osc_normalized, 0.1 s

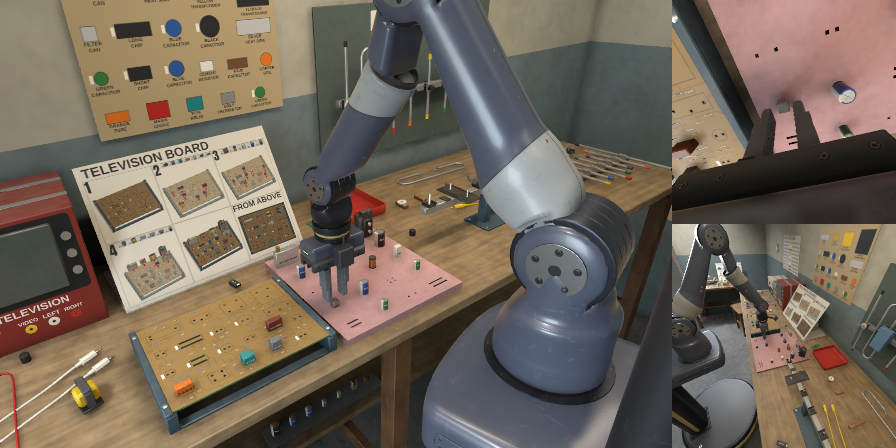R 441 -6 36, 0 0 -100, -28 -96 0, 24. Base. Camera -31 540 564, 57 -67 -47, -78 -63 -4

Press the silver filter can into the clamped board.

[0.003, 0.001, -0.004, 0.000, 0.000, 0.000, 0.57, 0.000, 0.000, 0.000]
